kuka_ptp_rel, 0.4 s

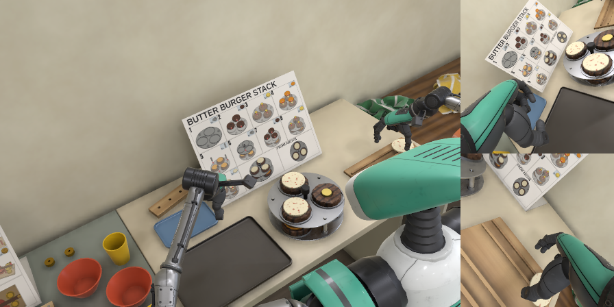R joints 107 84 -96 100 98 -54 -12, 528 -392 73, 0 0 -100, 90 43 0, 80, tips 15 -1 124, 24 94 125, 6 94 125, -10 40 66, -21 39 60. L joints 127 78 -96 120 96 -69 14, 470 238 194, 1 0 -100, -87 50 -1, 23, tips 17 -21 106, 16 -73 108, 6 -44 74, -10 -40 66, -21 -40 59. Torso joints 206. Base. Camera -290 501 1038, 71 -29 -64, -46 -88 -11

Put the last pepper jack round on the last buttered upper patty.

R: PTP_REL {A1 -3.58, A2 -0.41, A3 0.31, A4 -9.92, A5 6.67, A6 1.33, A7 -11.74}
R: GRIP(79.9)
L: PTP_REL {A1 -0.01, A2 0.06, A3 0.00, A4 -0.01, A5 0.02, A6 0.01, A7 -0.06}
L: GRIP(23.0)
